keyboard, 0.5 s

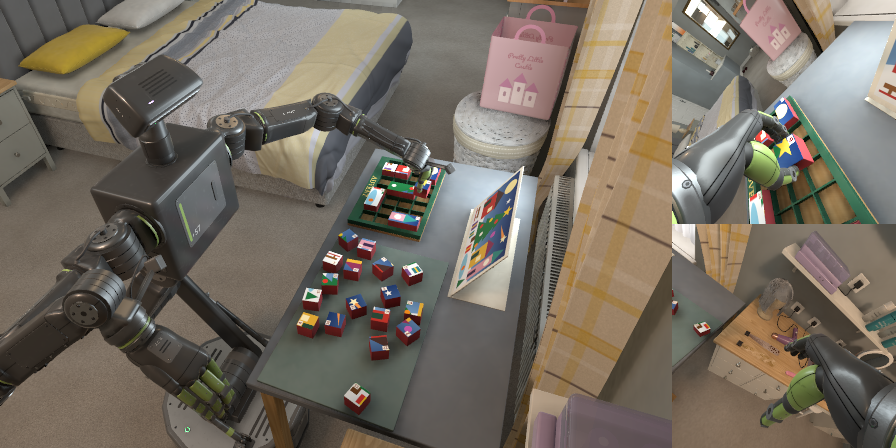R -253 732 417, 0 100 -1, 93 0 -36, 96, tips 15 -12 123, 21 106 124, 4 106 125, -13 107 122, -28 104 102. L 244 1040 1304, -6 99 10, -41 7 -91, 41, tips 15 -18 124, 24 -74 125, 7 -74 125, -10 -42 56, -22 -41 51. Base. Camera 1909, -3 68 73, 100 4 0

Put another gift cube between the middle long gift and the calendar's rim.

L> d10 f2 w18 q2 x15
